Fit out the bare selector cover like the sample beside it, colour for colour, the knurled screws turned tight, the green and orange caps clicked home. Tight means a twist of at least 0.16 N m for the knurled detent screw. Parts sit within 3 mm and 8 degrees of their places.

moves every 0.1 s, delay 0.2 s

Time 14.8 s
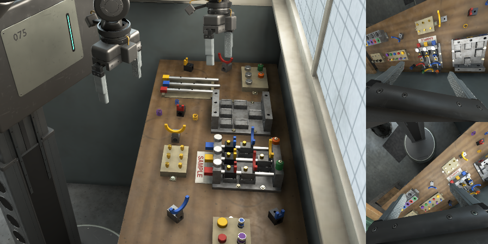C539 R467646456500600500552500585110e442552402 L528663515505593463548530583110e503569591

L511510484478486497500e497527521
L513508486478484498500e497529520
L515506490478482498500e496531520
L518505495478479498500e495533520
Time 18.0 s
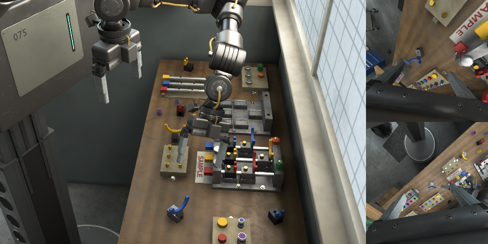C539 R467646456500600500552500585110e442552402 L514712461479585451589538527110e535633553

L520492514514512490500e504471473
Re500499499 L521491514513510490500e502472475
L520491514512508490500e500472477
L519491513511506491500e499476479
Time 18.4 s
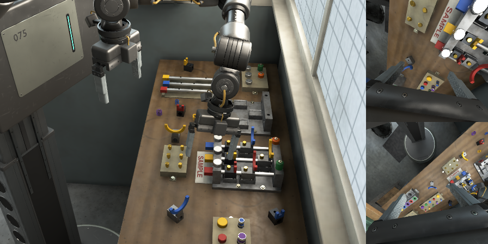C539 R467646456500600500552500585110e442552402 L521709466483595474597521513110e538621541

L518490511510505492500e499479483
L517489510509504493500e498481484
L514491509507503494500e498485489
L511492507506502496500e498488490
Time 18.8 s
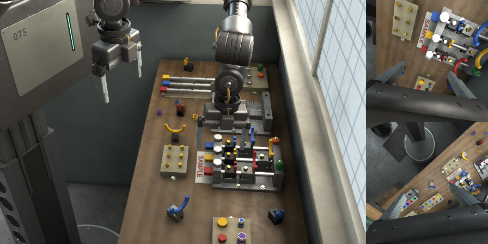C539 R467645456500600500552500585110e442552402 L529705473494600492600506505110e538611533

L508494505504502497500
L505496503
L502499501501500499500
hold
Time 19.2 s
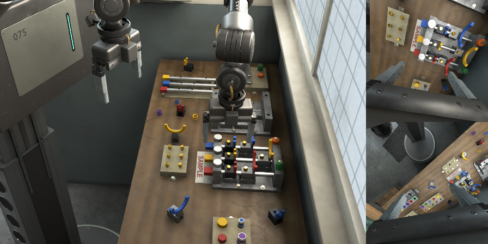C539 R467645456500600500552500585110e442552402 L533702475499600499600501503110e538605530

hold
hold
L507505491499497498492
L516512481497494497480
